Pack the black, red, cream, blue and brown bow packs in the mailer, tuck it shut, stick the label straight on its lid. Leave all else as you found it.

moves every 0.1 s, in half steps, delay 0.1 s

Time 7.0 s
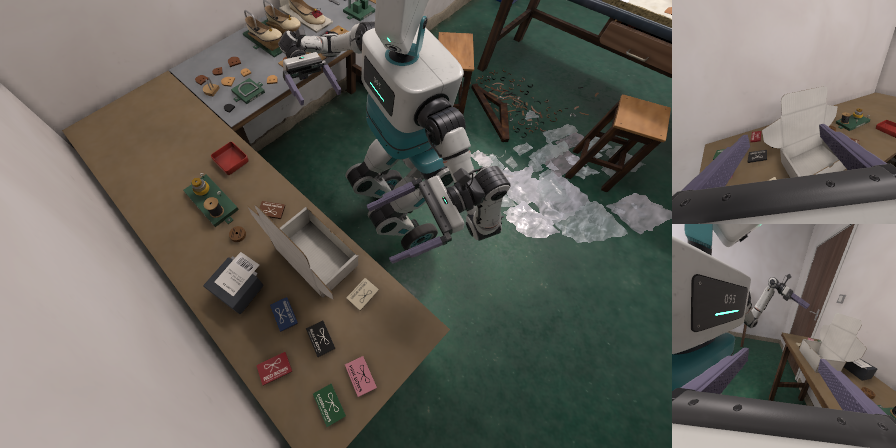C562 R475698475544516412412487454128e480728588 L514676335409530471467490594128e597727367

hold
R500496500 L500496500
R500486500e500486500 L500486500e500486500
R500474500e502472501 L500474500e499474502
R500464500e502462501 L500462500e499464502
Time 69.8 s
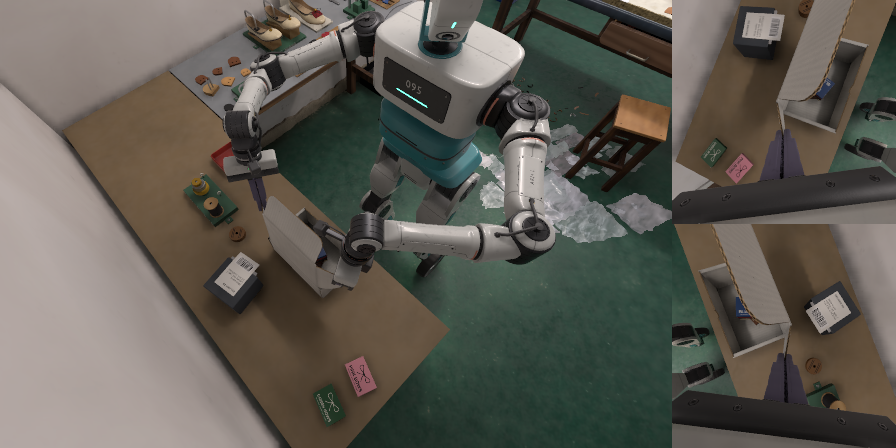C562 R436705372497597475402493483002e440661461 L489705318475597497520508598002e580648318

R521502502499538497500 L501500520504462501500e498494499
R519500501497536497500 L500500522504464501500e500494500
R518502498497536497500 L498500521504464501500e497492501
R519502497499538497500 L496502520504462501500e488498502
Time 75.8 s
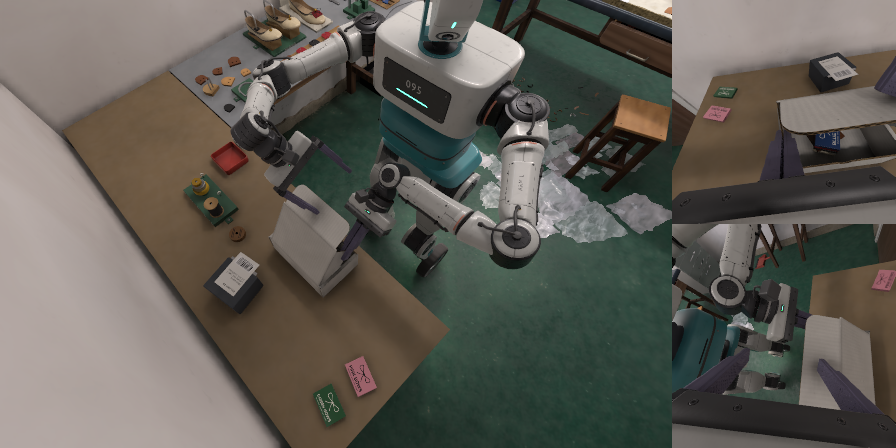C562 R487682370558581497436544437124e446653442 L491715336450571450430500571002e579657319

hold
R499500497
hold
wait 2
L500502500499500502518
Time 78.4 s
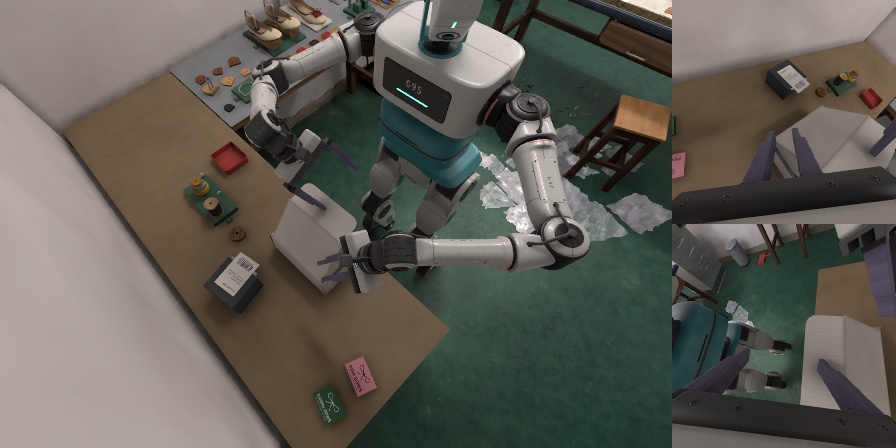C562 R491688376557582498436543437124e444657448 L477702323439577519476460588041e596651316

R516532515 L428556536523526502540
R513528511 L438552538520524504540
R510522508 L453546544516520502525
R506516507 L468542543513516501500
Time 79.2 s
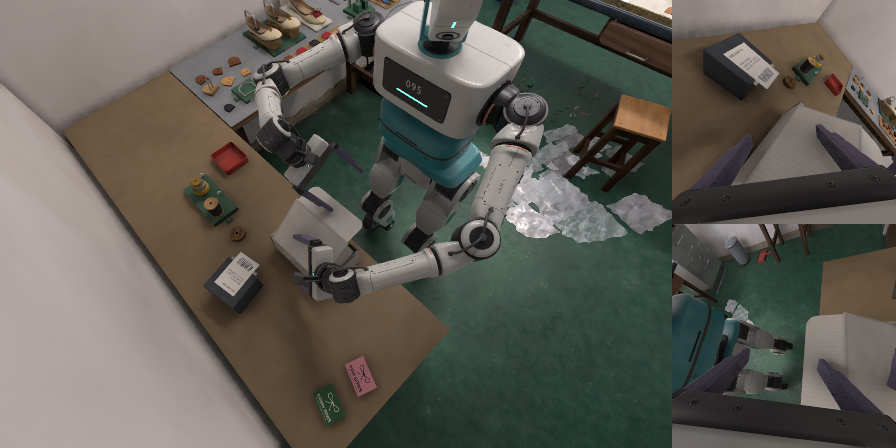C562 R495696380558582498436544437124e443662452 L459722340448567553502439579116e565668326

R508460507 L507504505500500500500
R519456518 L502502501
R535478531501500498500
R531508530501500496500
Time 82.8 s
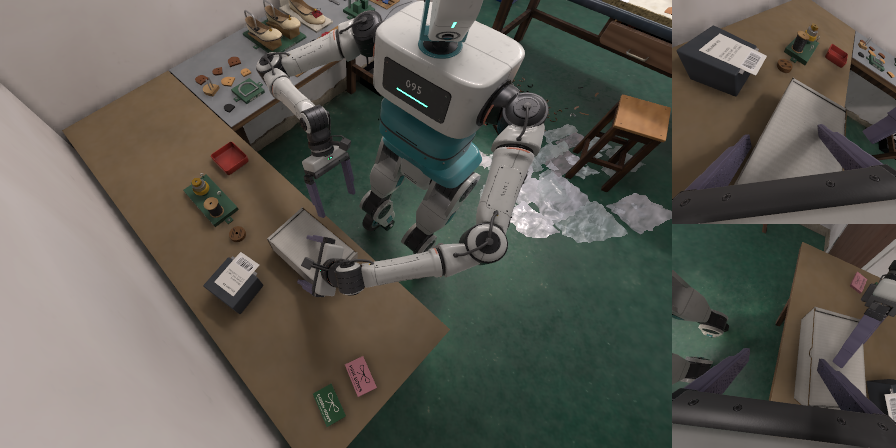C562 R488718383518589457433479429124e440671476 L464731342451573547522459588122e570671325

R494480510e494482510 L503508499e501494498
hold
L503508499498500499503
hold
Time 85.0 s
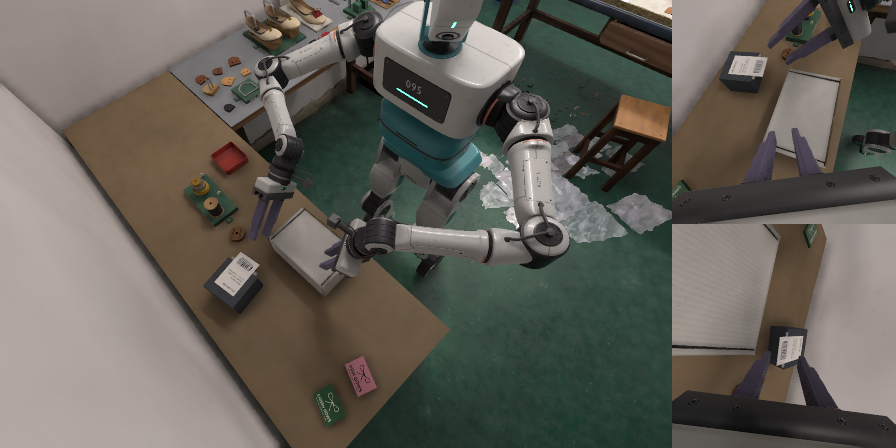C562 R430713351458563435463423449050e440670468 L480710333452586515531500595018e588651316

R484520487496500505500
R496510494
R499504497
R498504499
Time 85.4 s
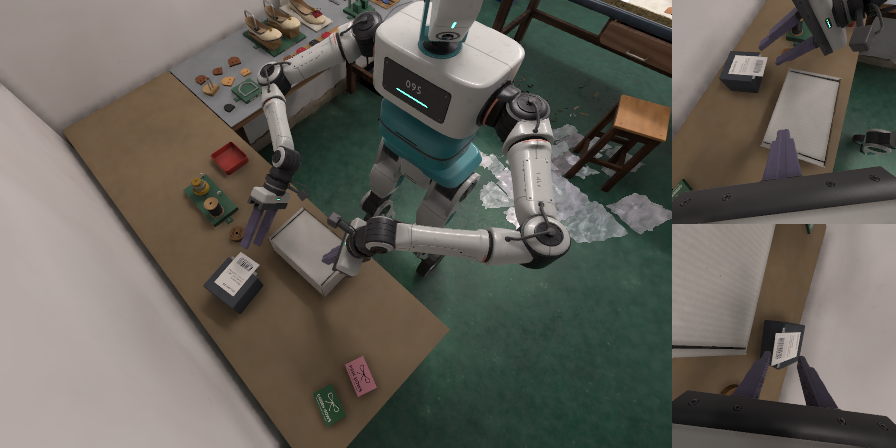C562 R425717347455559433467419451050e442673466 L480710333452587515531501595000e588651316

hold
hold
hold
R492512486500502500494
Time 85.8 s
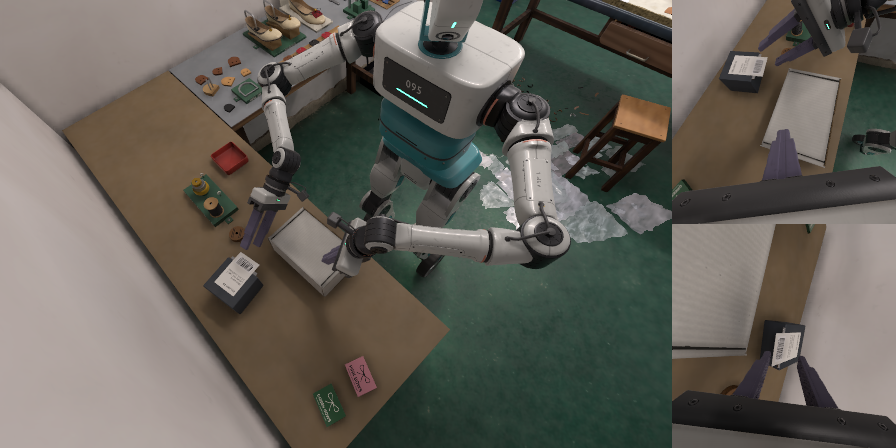C562 R425717347455559433467419451050e442673466 L480710333452587515531501595000e588651316

R484522474
R481526471
R481524473
R485520477
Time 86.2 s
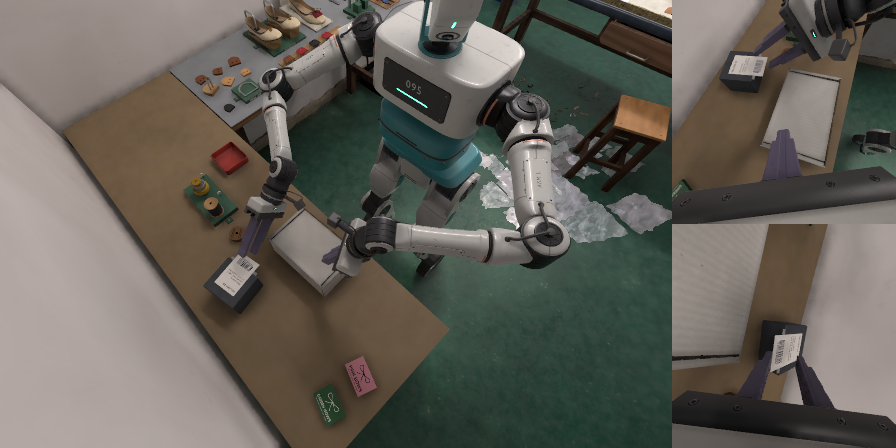C562 R421723341454559433466419452044e444675461 L480710333452587515531501595000e588651316

R488516482
R493508491
R494508493499500502460
R494508493499500502460
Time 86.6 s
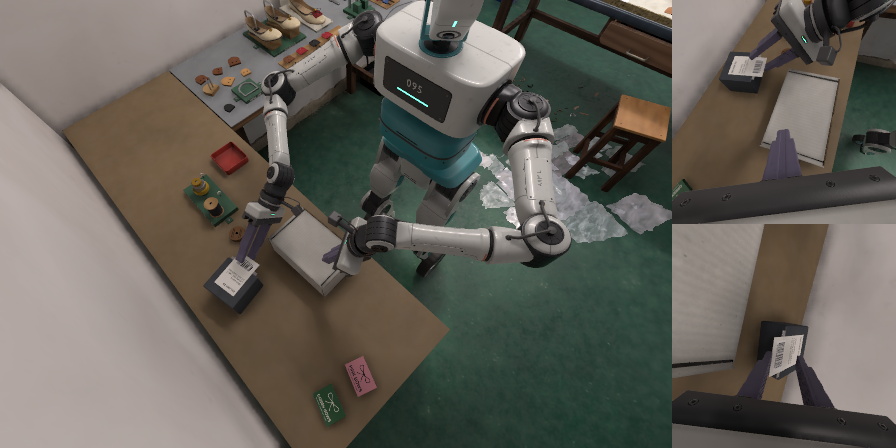C562 R420724340454559434466419451044e445675459 L481710333452586515531501595000e588651316

R494508493500500500460
hold
hold
R489498489497500503479
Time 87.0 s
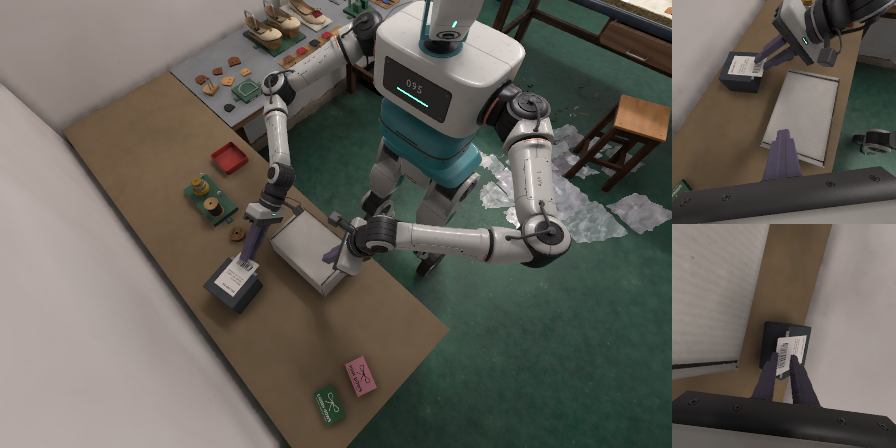C562 R420725340455560434466420451000e445675459 L481710333452587515531501595000e588651316

hold
R502498501
R502496501
R499482497
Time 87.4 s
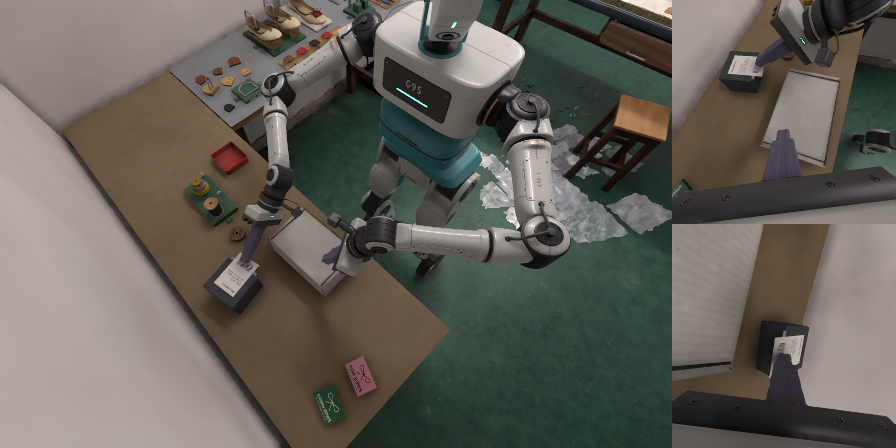C562 R419725339454559433467419451000e445676458 L481710333452587515531501595000e588651316

R499464497
R501454498
R500454500
R508454501
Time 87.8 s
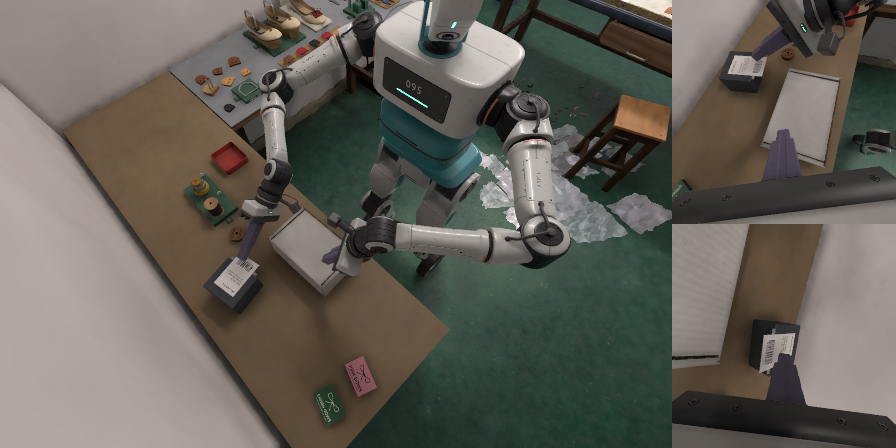C562 R419716339454559433467419451000e443672458 L480710333452587515531501595000e588651316

R521454506498502499500
R544452513497504501500
R565452519497506503500e496486499
R577454522497508503500
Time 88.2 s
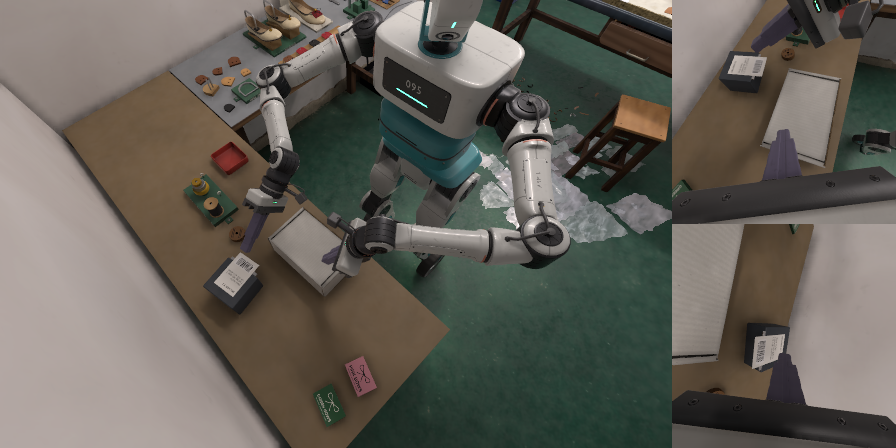C562 R427706341452557433467418453000e442669459 L480710333452587515531501595000e588651316

R580458525497508503500
R585468525497508503500
R589478526497508503500
R590492527497508503500
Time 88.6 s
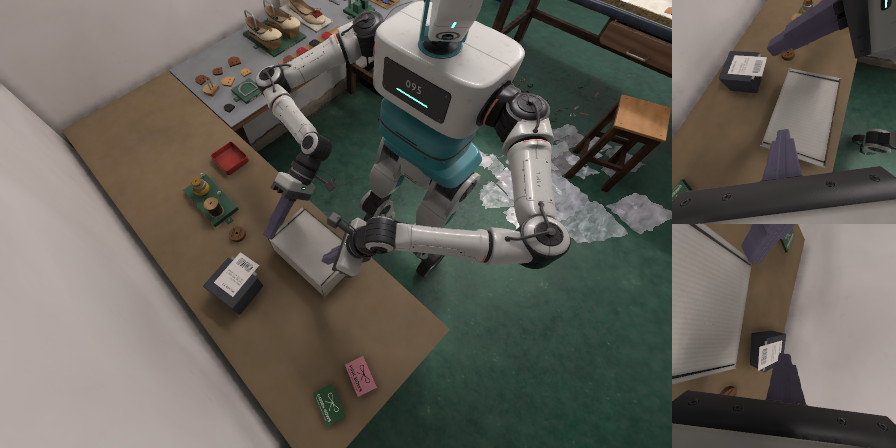C562 R447697347447554435466416458000e444669455 L480710333452587515531501595000e588651316

R590502527497508503500e516492455
R589510526497508503500e512466447
R580514525497506503500e516454442
R555520517499504502500e516466455
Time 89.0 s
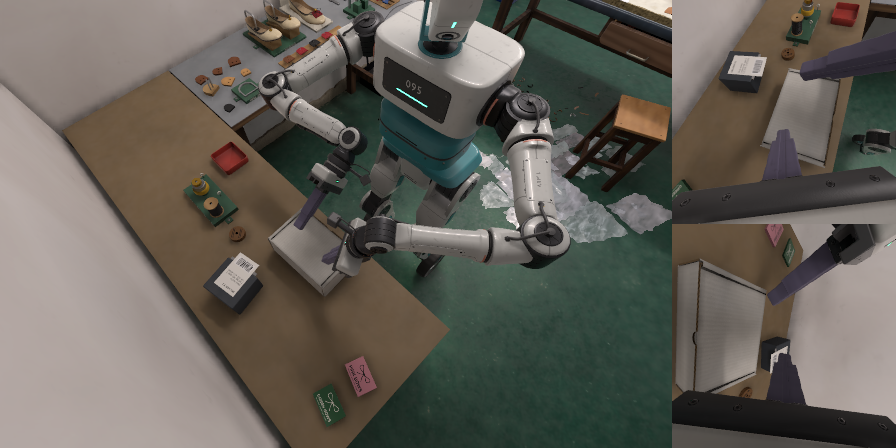C562 R464698353442551436466414462000e446666447 L480710333452587515531501595000e588651316

R527522508e511476472
R509518504500502500500e506484485
R504510501e504488491
Re501494496
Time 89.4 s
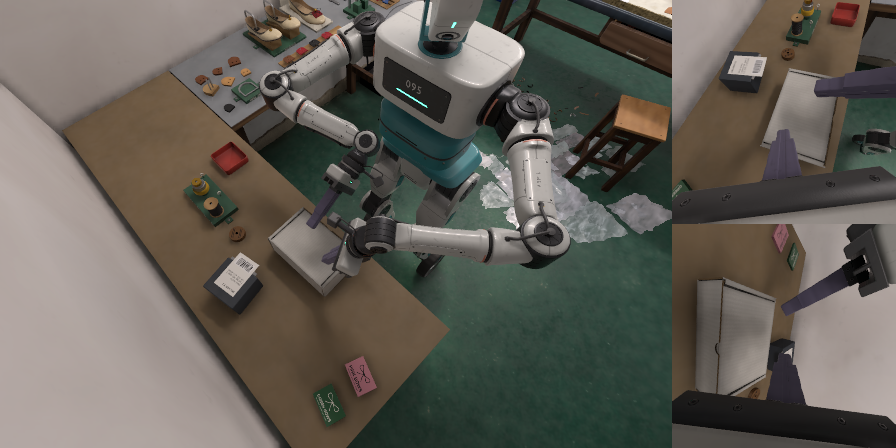C562 R470702355441549437466413464000e449660440 L480710333452587515531501595000e588651316

hold
hold
hold
R470508495503496499540e484470519
R437518490503494497540e471458542
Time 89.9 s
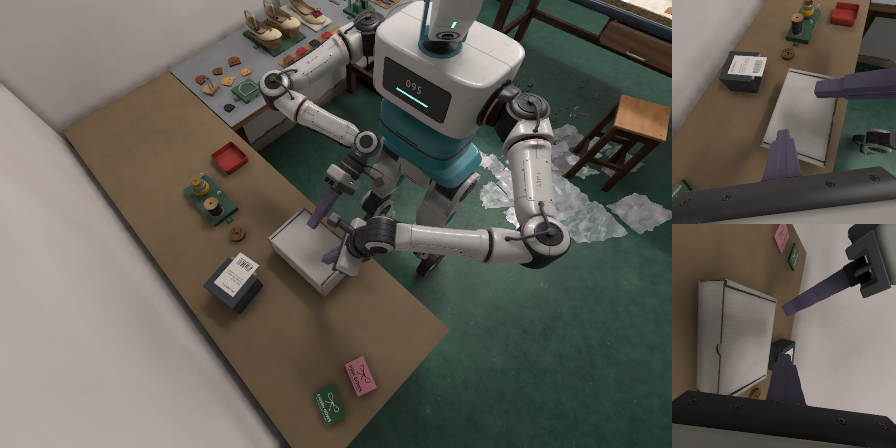C562 R470703355441550436466414463000e447657441 L481710333452587515531501595000e588651316

R414522490504492495540e467478562
R404526488506490496540e468490569
R400526486506490496528e475494563
R400528486504490495500e479492558
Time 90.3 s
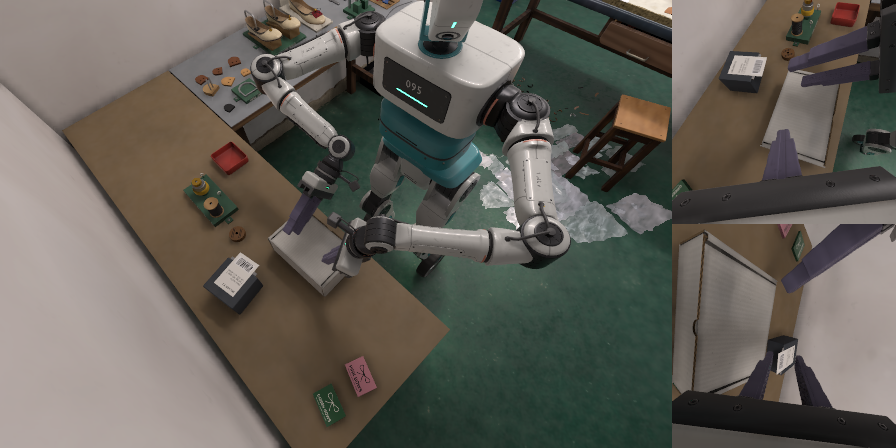C562 R453707352446553435466416459048e442654451 L480710333452586515531501595000e588651316

R402530487504490495500
R404528486504490495500
R423532478503492497500
R442538473503496499500
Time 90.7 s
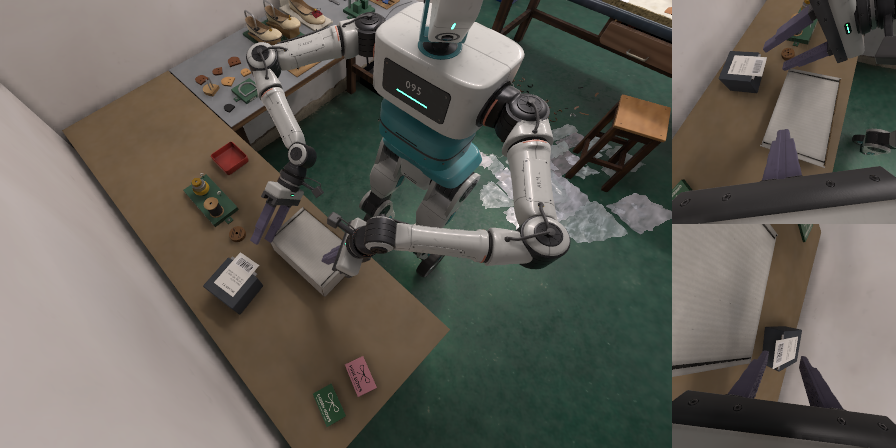C562 R431714349452558434466418453058e439653461 L480710333452587515531501595000e588651316

R464536471
R480530475
R492518482
R497508492
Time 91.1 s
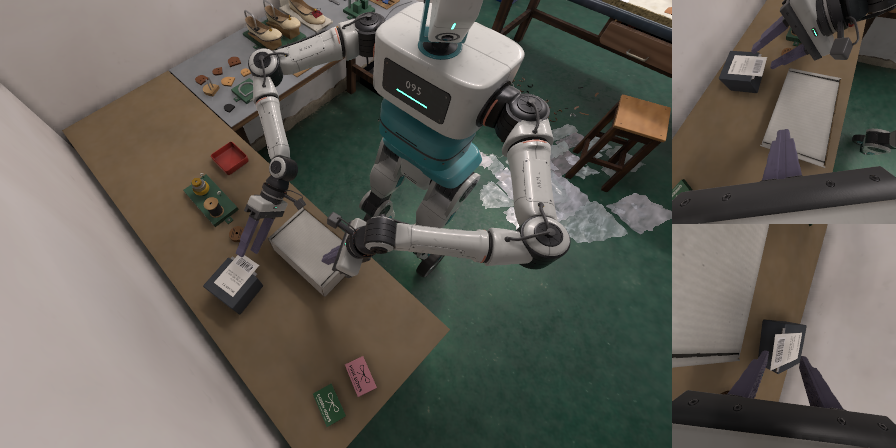C562 R422721343454559434467419451058e440656457 L480710333452587515531501595000e588651316

R499502497
hold
hold
R498504493
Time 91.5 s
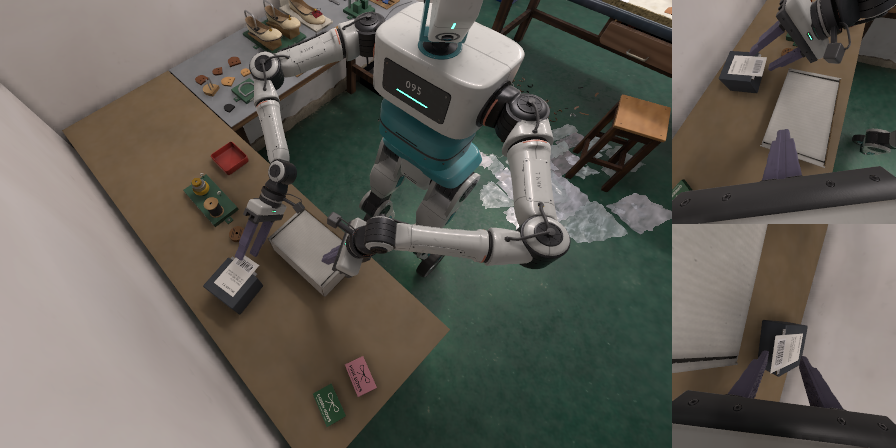C562 R421722342454559433467419452058e441657456 L480710333452587515531501595000e588651316

R494508487
R492510486
R495508490
R498504493
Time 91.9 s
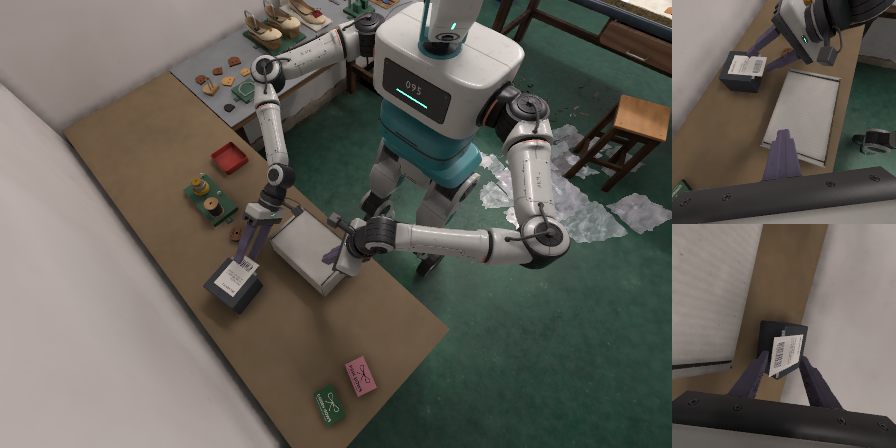C562 R420724339454559433467419452058e441658454 L480710333452587515531501595000e588651316

R498502495
R499502497
hold
R500500500500500500460
R500500500500500500460
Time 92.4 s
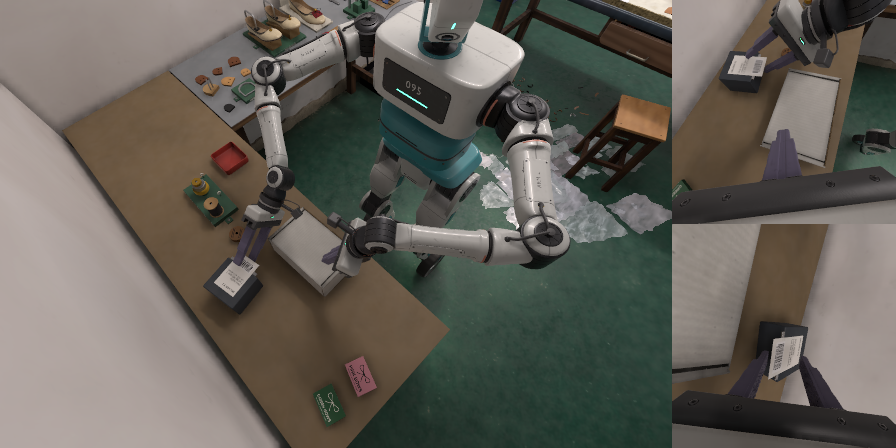C562 R420725338454559433467419452058e442659453 L480710333452587515531501595000e588651316

R500500500500500500460
hold
R500500500500500500460
hold
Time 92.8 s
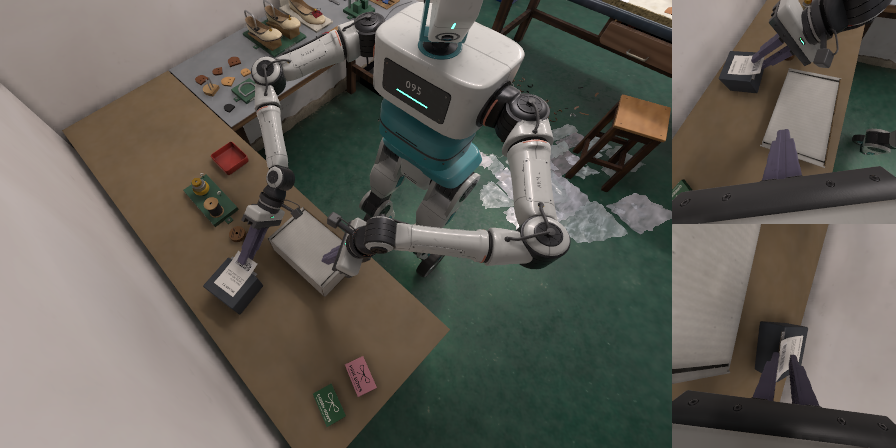C562 R420725338454559433467419452018e442659453 L480710333452587515531501595000e588651316

hold
hold
hold
R501500503
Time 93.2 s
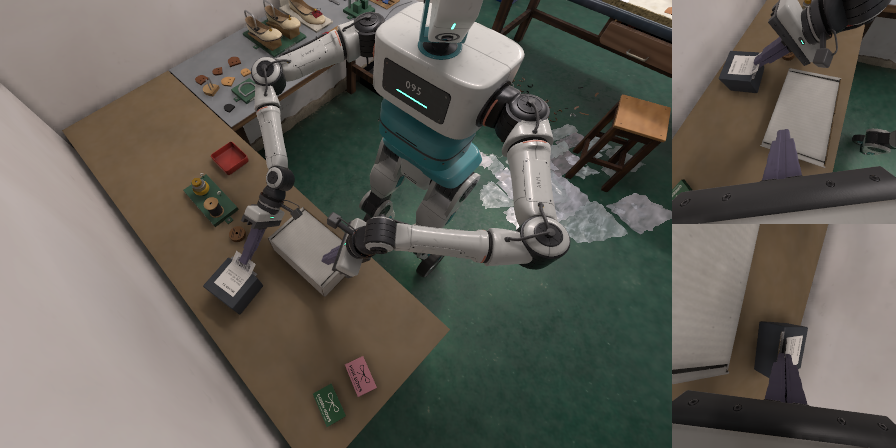C562 R420725338454559433467419452000e442659453 L480710333452587515531501595000e588651316

R498496499
R498482499e498482499
R499464497
R501456498
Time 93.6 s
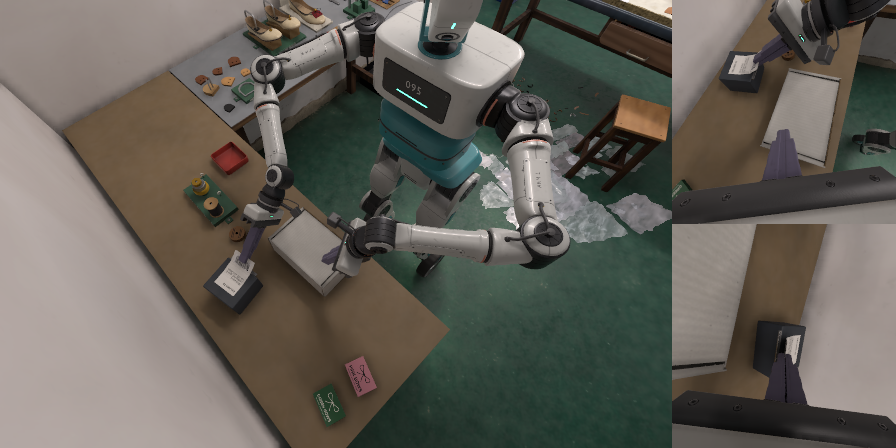C562 R419722338454559433467419452000e442657453 L480710333452587515531501595000e588651316

R503456499
R508454501500502500500
R521454506
R544452513497504501500
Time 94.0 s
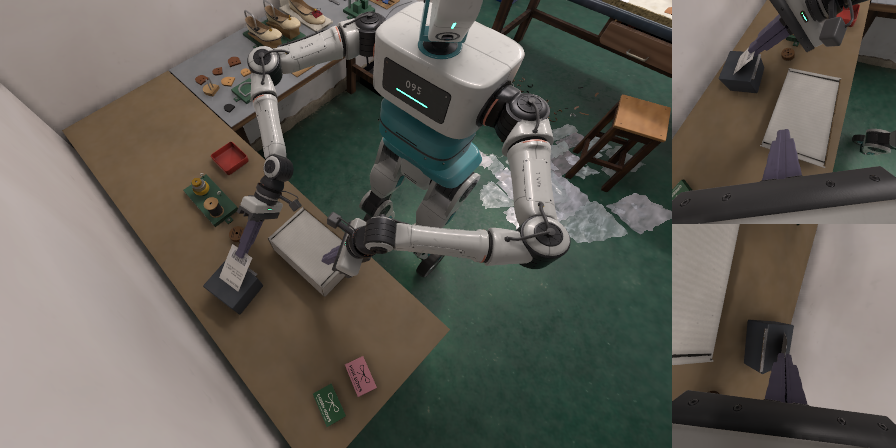C562 R422711339453559434467419452000e441650454 L480710333452587515531501595000e588651316

R565452521497506503500
R577454524497506503500e501478496
R580458525497506503500e504478491
R584466527497508503500e508484480
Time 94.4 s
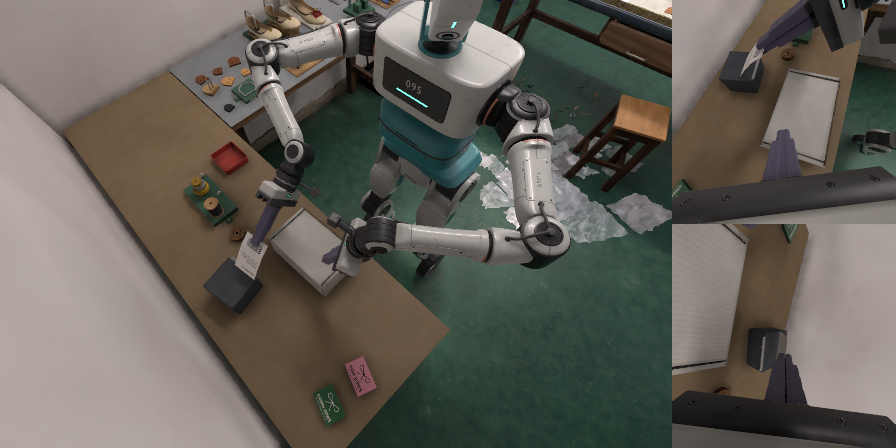C562 R435701343450556434466417455000e440647455 L480710333452586515531501595000e588651316

R588478528497508503500
R590490527497508503500
R590502527497508503500
R588510528497508503500
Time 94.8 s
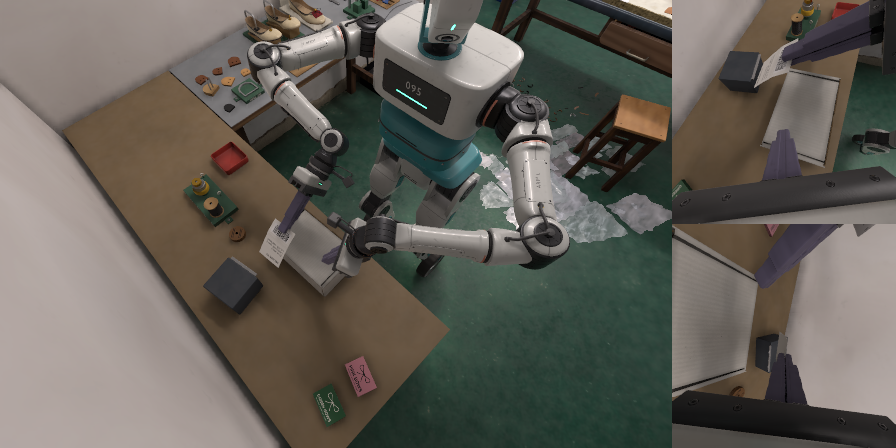C562 R455697350445553436466415460000e443645449 L480710333452587515531501595000e588651316

R580514525497506503500
R555520517497504503500e524506456
R527522508e518484471
R510516502e511478483
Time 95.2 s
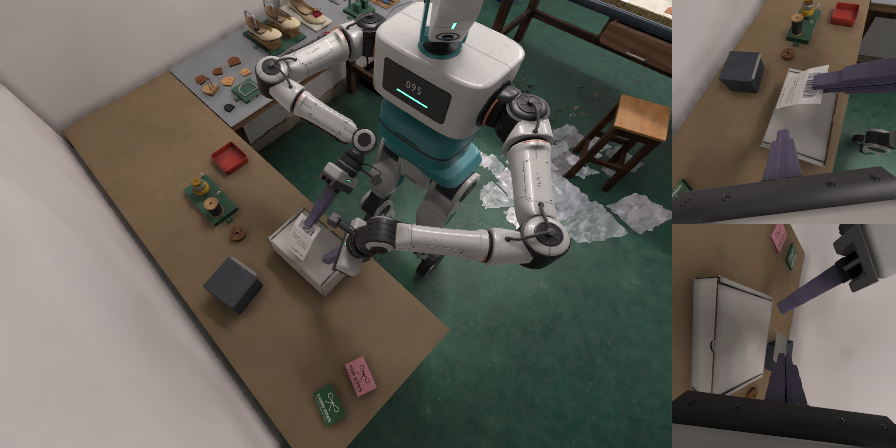C562 R470701354441550436466413463000e448648439 L480710333452586515531501595000e588651316

R504510501e508490490
Re504494495
R500500500
hold
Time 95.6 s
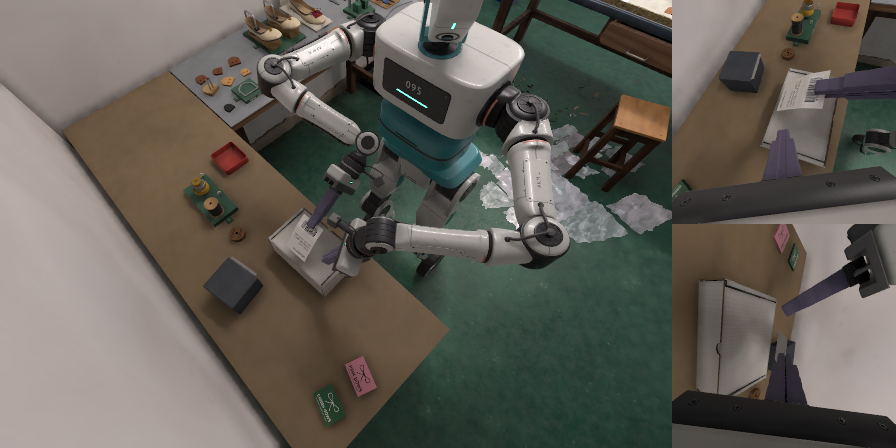C562 R470702355441550437466413463000e450645436 L480710333452587515531501595000e588651316

hold
R500520500 L483508511
R503540499e506516490 L464516520
R506542502e510508485 L450522528
R509534506500500500500e514498482 L448524529
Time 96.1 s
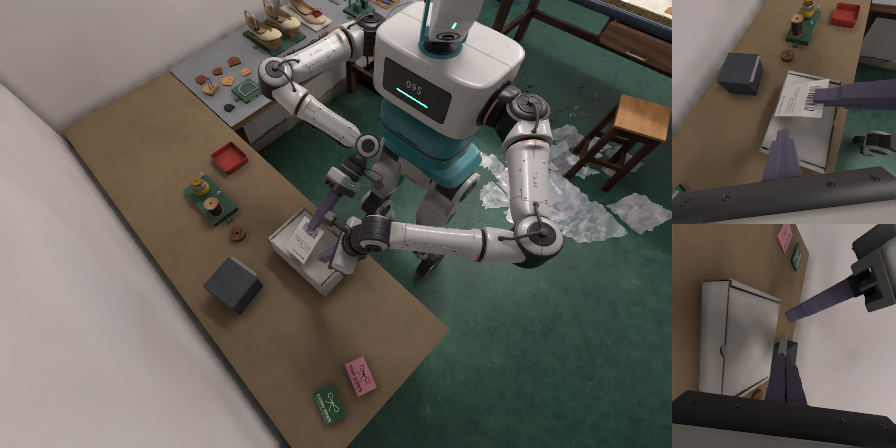C562 R471707355441550437466413463000e451647435 L477712335452587515531501595000e584652317

R509528510e510500487 L450524530500500500500
R509526510e506508490 L455524527
R509526510 L465528523
R510526508 L476528518
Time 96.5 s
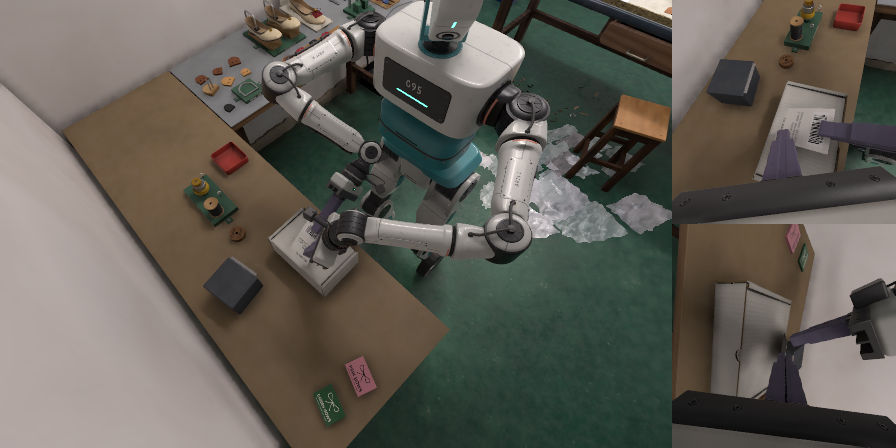C562 R473714357441550437466413463000e453649432 L465718342453587515531500595000e570655321

R508526507 L484524513
R506528507 L490524509
R505528504 L494522504
R503526503 L496518500
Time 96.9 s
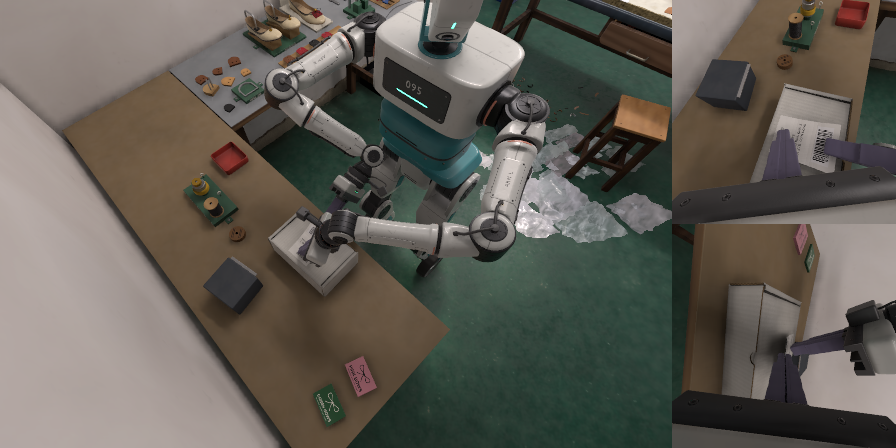C562 R474720358441550437466413463000e454652431 L462723344453587515531500595000e567657322

R501514503 L498512499
L500512500
R500502500
hold
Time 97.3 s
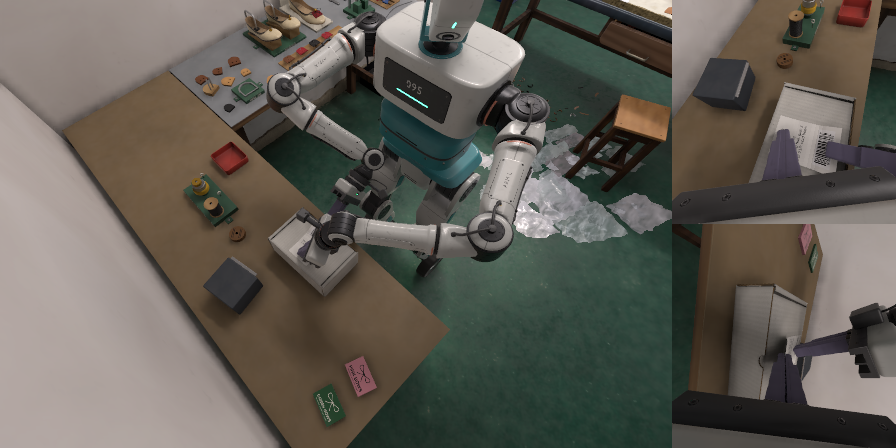C562 R475723358441550437466413464000e454654431 L461725344452586515531501595000e567658323

hold
L500514500
hold
L500512500
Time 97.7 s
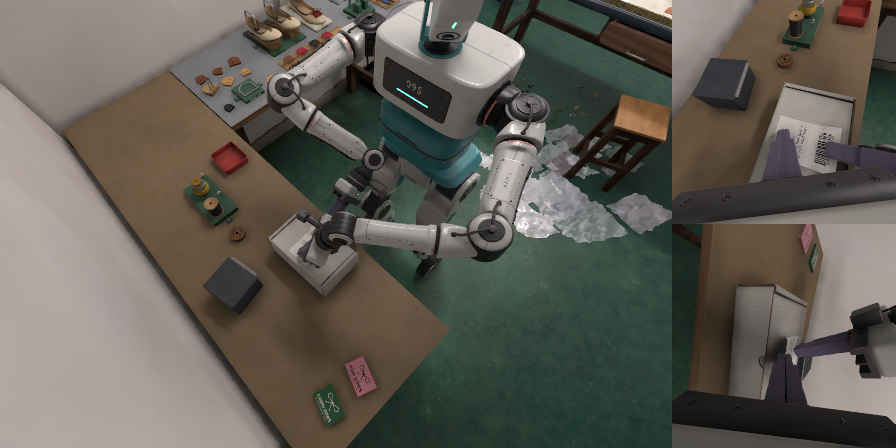C562 R475723358441550437466413463000e454655431 L461725344452586515531501595000e567658323

L502500501
L508488507
L525486525
L537492538
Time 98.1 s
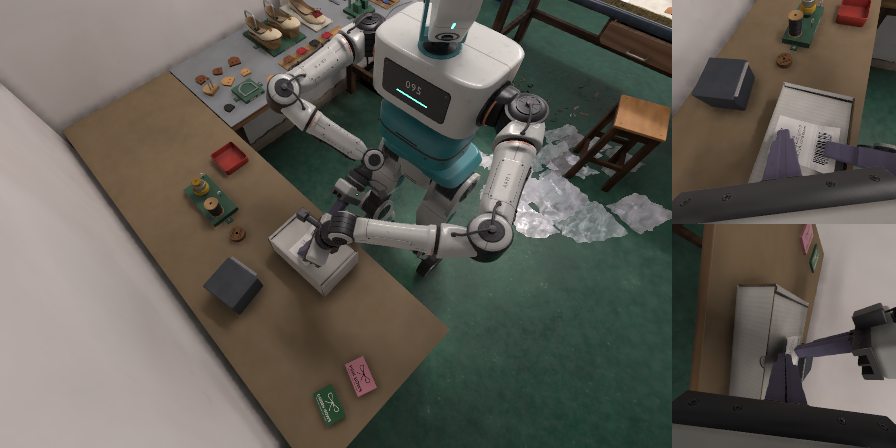C562 R475723358441550437466414463000e454655431 L462724345453587515531500595000e567658323

L528508528
R500500500500500500514 L511516511e503500499
R498498499 L503518503
R497494497 L500514500
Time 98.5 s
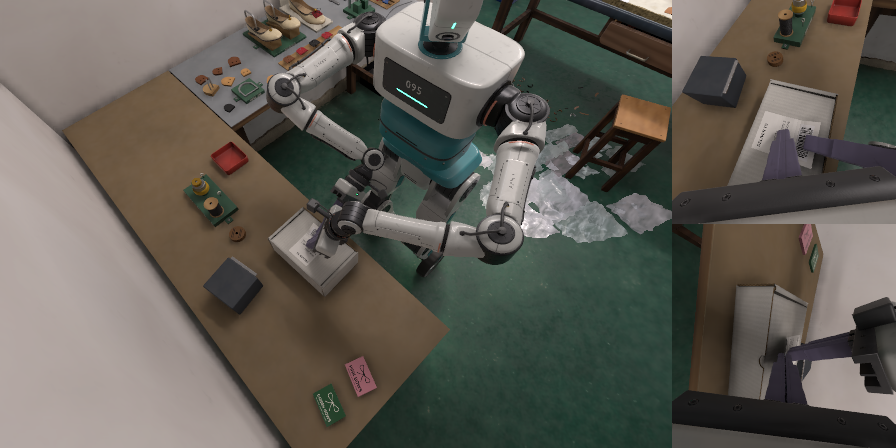C562 R475723359441550437466414463000e454654431 L467725351452587515531501595000e571657321

R497490497 L500516500
R500494500
R505492504 L500512500501500498500
R507490509
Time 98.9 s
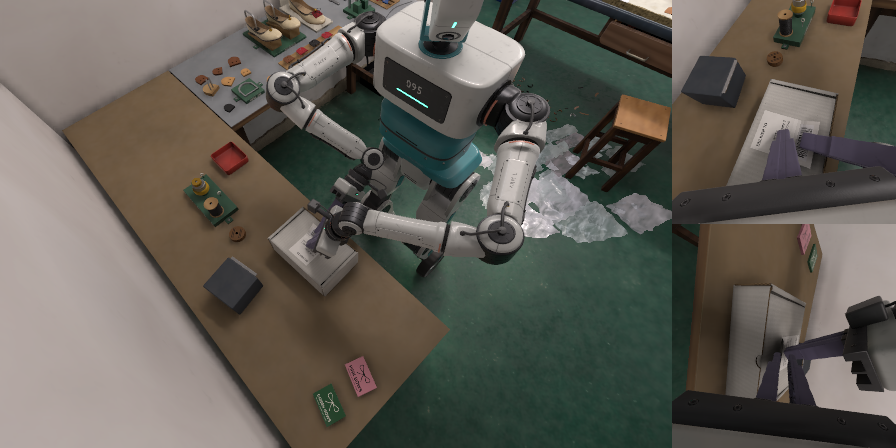C562 R474722358441550437466413463014e454653431 L467725351452586515531501595000e571657321

R517484517e509480488
R522476526500500500536e514462482 L500510500
R508472533e506452491 L501498503e497504501
R491472539503502499500e494446510 L508486507e503488499
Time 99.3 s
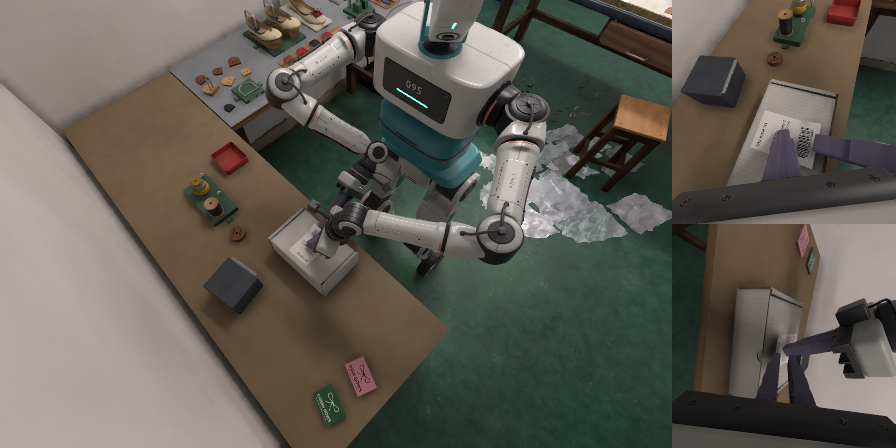C562 R478717363441550436466413463015e455646429 L467725351452586515531500595000e571657321

R479470543507502492500e478442534 L527484530
R479468543514500486500e464446559 L546494548
R480472539519500484500 L535508535
R483480532520500482500 L512516513
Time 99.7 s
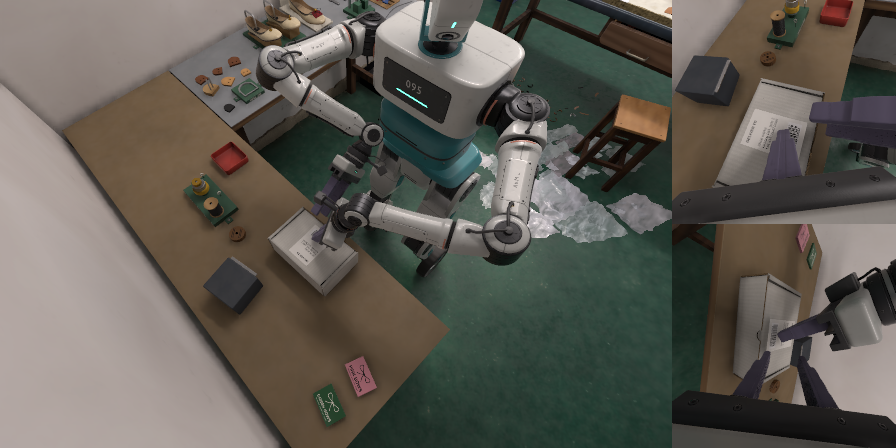C562 R474711371444557440461418459050e451637436 L473723357452587515531500595000e574655320

R487486523515500484500 L501518503
R492490516510500491500 L499514502
R497494507506500496500 L502510501
hold
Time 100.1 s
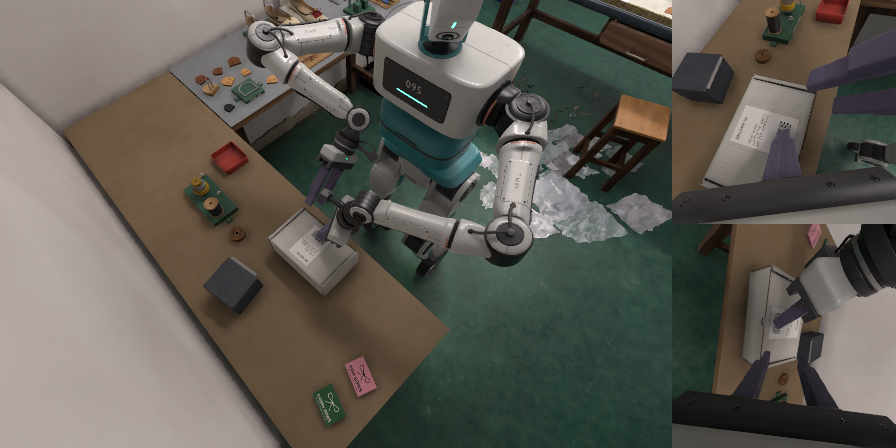C562 R471707377451569447453427449050e446630448 L474725359452586515531501595000e575656320

hold
hold
L505484498501500498540
L513458490501500498540
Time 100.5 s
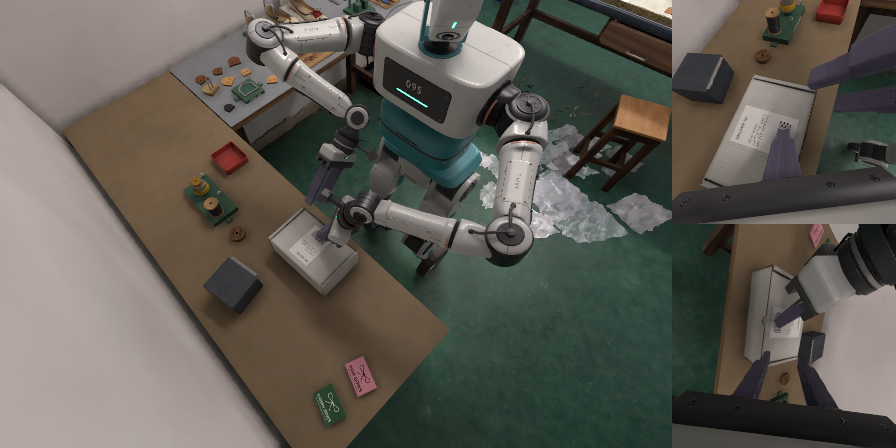C562 R471707377451570448453428449050e445630448 L474725359452586515531501595000e575656320

L531442471500500500540
L552444454500500500540
L560448446500500500540
L560450446500500500531
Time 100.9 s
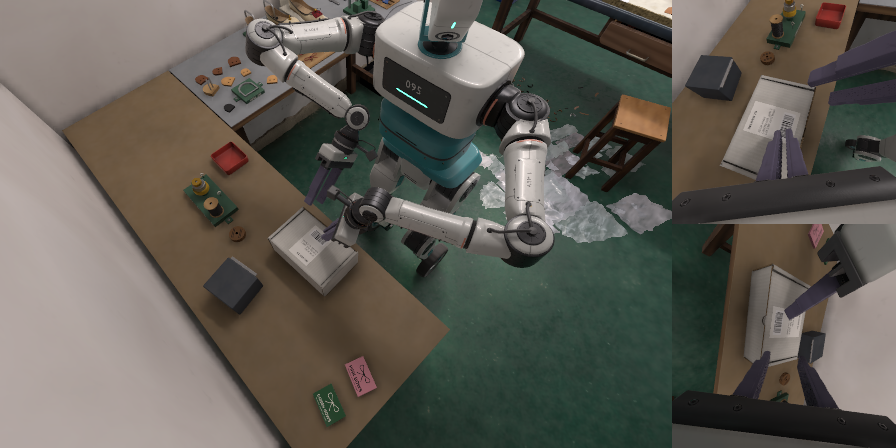C562 R471707377451570447453428449050e445630448 L481715353452586515530500595019e584652317

L560450446
L557452449
L545464462
L529478475e533484502
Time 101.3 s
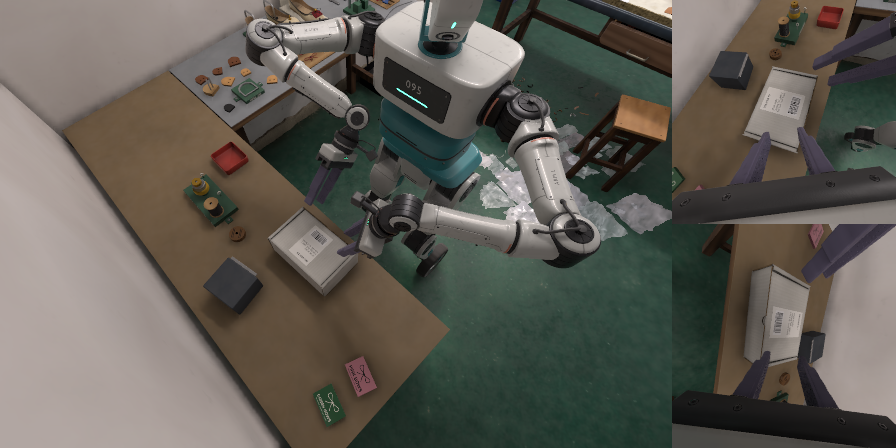C562 R471707377451570447453428449050e445630448 L496703340452586515530500595050e603647316

L514490486e514488501
L505494493
hold
hold
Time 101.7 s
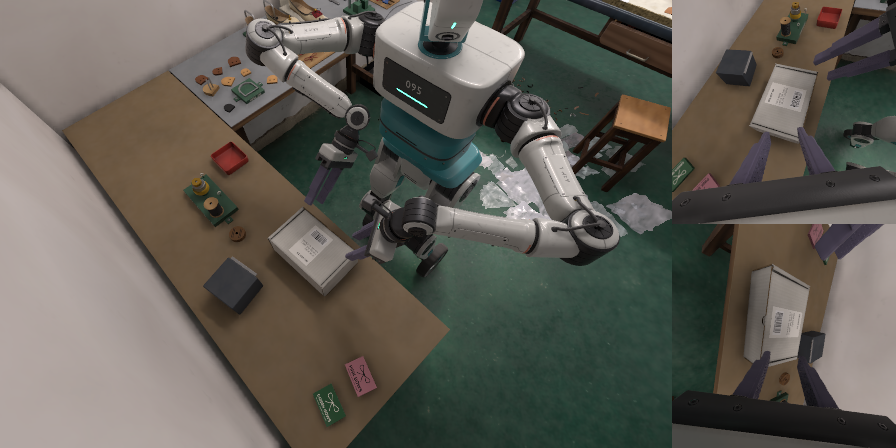C562 R471707377451570447453428449050e445630448 L499700338452586515531500595050e605646316

hold
hold
hold
hold
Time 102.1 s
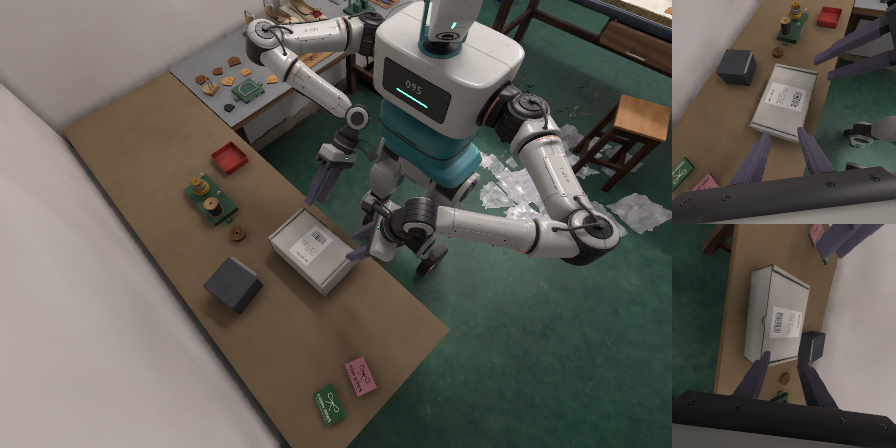C562 R471707377451570448453428449050e445630448 L499700337452586515530500595050e605646316

hold
hold
hold
hold
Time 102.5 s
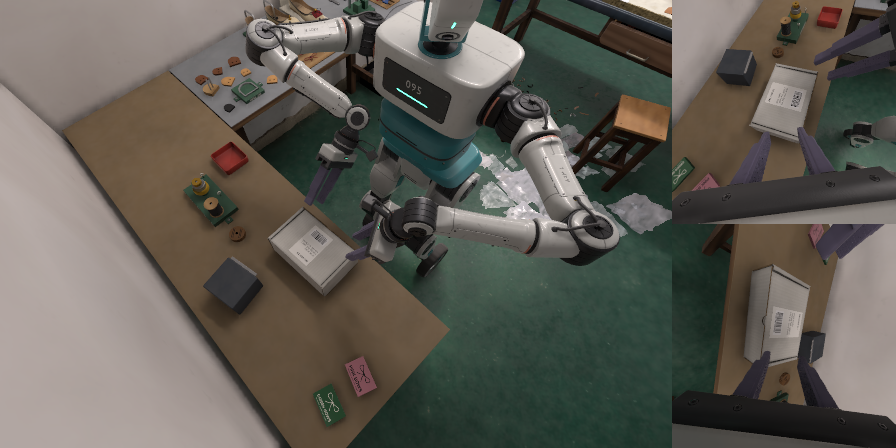C562 R471707377451570448453428449050e445630448 L499700337452586515530500595050e605646316

done
